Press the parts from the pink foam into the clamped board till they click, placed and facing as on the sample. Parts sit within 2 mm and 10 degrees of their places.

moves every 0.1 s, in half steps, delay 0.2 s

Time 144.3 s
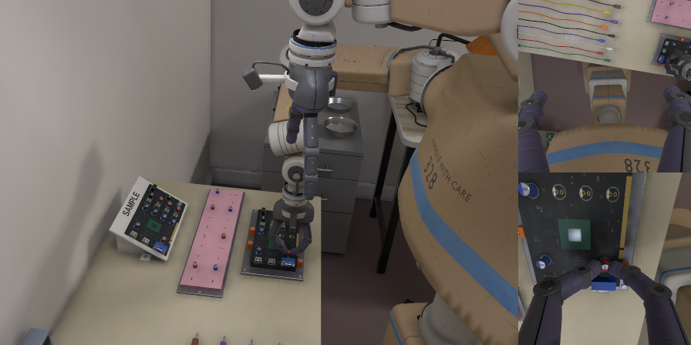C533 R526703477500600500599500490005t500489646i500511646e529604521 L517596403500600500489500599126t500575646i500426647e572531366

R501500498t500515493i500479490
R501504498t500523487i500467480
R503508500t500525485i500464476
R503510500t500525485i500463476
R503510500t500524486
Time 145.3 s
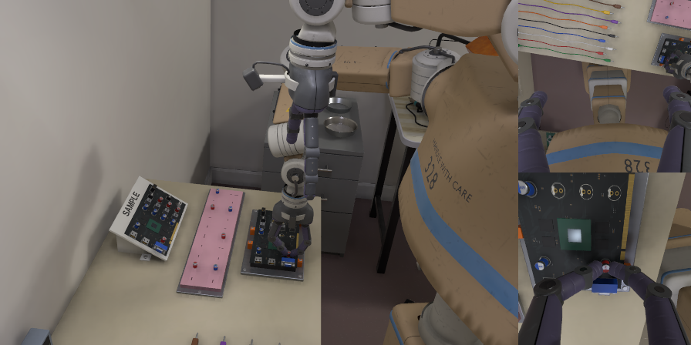C533 R526704477500600500599500490003t500491645i500510645e529605521 L517596403500600500489500599126t500575646i500426647e572531366

R504494498t500499500i500501500
R503478500t500497500i500503500
R500464497500498500500t500497500i500504500
R483464492500490500500
R460478487500478500500t500497500i500503500
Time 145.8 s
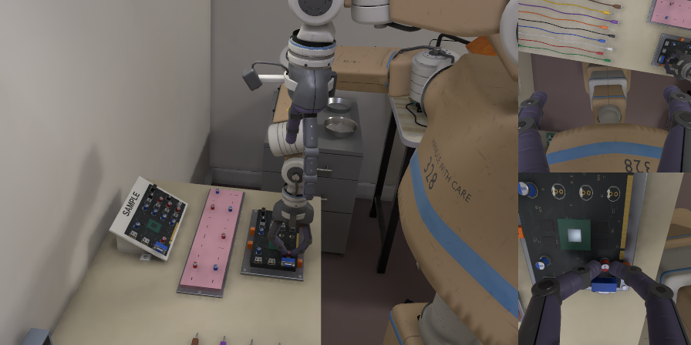C533 R526702477500600500599500490008t500488645i500513646e529604522 L517596403500600500489500599126t500575646i500426647e572531366

R431488478500462500500t500497501i500503501e478480466
R411494472500452500500t500497501
R399496471502446501500t500497501
R397498470500444503500
